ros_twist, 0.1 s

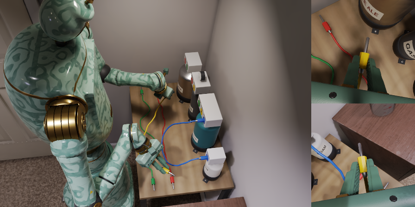R 342 -239 935, 57 -45 -69, -66 -75 -6, 15. L 416 178 895, 31 32 -90, 73 -69 1, 15. Base. Camera 231 -726 1998, 9 61 -79, 99 -13 1

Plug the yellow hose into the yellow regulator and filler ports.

right_twist: {linear: {x: 0.089, y: 0.154, z: 0.174}, angular: {x: 0.17, y: -0.11, z: 0.51}}
right_gripper: {position: 0.000}
left_twist: {linear: {x: 0.029, y: -0.057, z: 0.109}, angular: {x: -0.07, y: 0.02, z: -0.55}}
left_gripper: {position: 0.000}
cmd_vel: {linear: {x: 0.000, y: 0.000}, angular: {z: 0.00}}
